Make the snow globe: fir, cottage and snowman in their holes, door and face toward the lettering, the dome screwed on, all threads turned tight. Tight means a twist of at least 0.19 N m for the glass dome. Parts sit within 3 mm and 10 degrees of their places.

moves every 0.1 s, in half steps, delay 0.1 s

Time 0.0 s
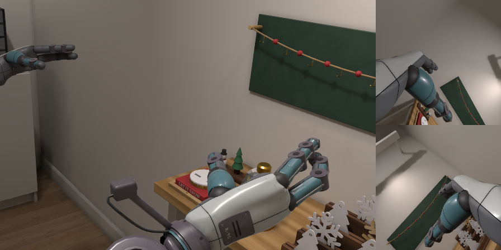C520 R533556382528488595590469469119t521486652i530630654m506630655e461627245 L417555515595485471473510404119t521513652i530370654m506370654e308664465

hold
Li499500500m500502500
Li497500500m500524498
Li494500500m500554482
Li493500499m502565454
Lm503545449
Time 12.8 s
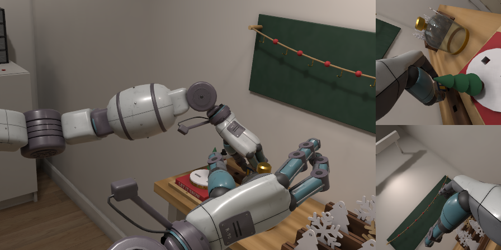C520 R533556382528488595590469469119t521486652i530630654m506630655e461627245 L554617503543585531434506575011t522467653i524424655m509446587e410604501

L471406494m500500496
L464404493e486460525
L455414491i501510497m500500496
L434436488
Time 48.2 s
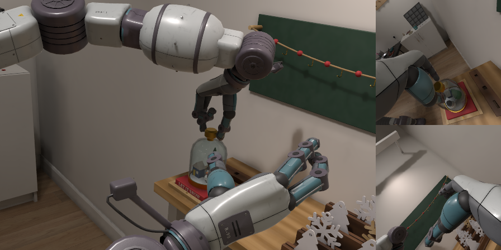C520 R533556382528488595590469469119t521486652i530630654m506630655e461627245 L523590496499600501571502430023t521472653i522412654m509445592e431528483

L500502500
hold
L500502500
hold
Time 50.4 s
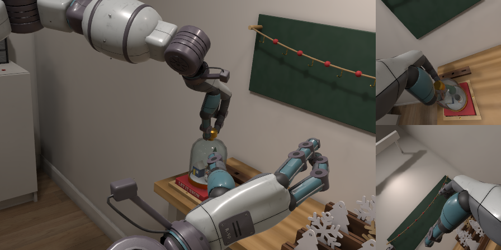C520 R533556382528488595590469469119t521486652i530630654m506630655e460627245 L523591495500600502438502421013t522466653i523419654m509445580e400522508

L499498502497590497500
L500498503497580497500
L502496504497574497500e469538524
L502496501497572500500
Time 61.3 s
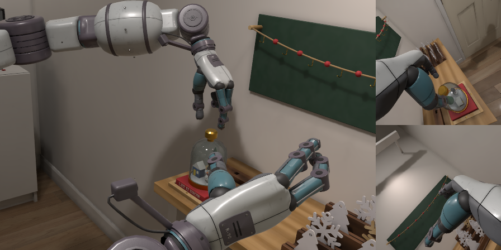C520 R533556382528488595590469469119t521486652i530630654m506630655e461627245 L521580494504600501434502575043t523485653i522397655m509446591e395544517

L454482480516476482500i499494500
L450486476517476480500m500500501
L447490470518476479500e408476524
L445490469518476479500
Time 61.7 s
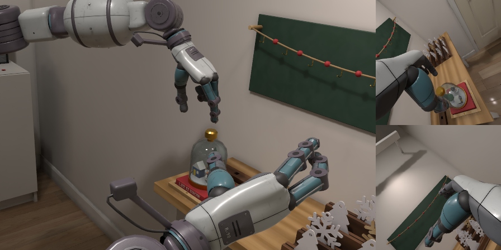C520 R533556382528488595590469469119t521486652i530630654m506630655e461627245 L511576489517597516422503563052t522492653i521391655m509446593e375540524

L444490470517476480500
L445492472517476480500
L447494470517476480500
L450492473517478480500
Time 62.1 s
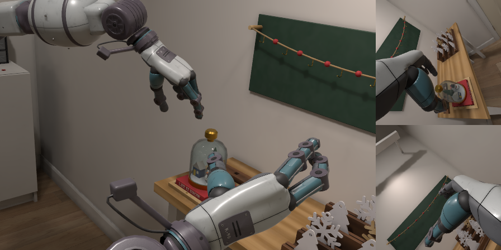C520 R533556382528488595590469469119t521486652i530630654m506630655e461627245 L499574484527591533413509548053t522492653i521391655m509446593e360537526

L458492478514482483500e466494503
L472494484510486488500e477492502
L487498491
hold
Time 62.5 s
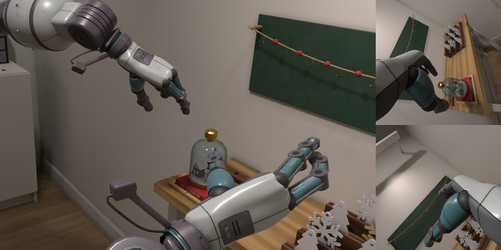C520 R533556382528488595590469469119t521486652i530630654m506630655e461627245 L492573480532585542409514540053t522492653i521391655m509446593e355537527

hold
L502500501
hold
hold
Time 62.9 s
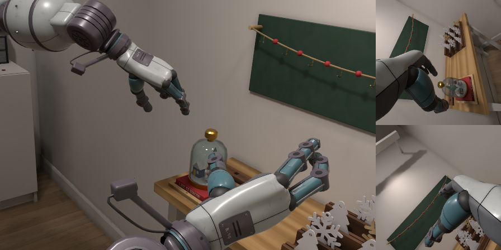C520 R533556382528488595590469469119t521486652i530630654m506630655e461627245 L493573480531585542409514540053t522492653i521391655m509446593e355537527

hold
hold
hold
hold
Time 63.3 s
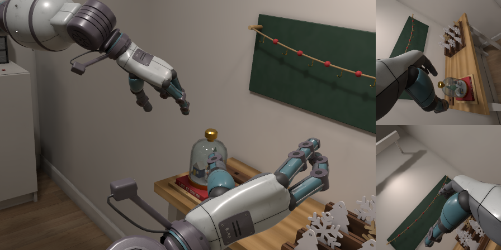C520 R533556382528488595590469469119t521486652i530630654m506630655e461627245 L493573480531585542409513540053t522492653i521391655m509446593e355537527

hold
hold
hold
hold
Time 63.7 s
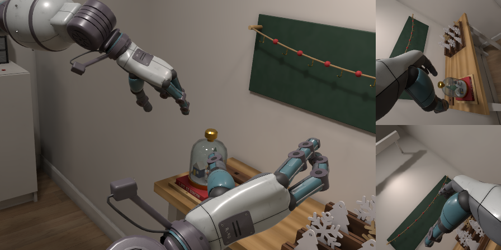C520 R533556382528488595590469469119t521486652i530630654m506630655e461627245 L493573480531585542409513540053t522492653i521391655m509446593e355537527

done
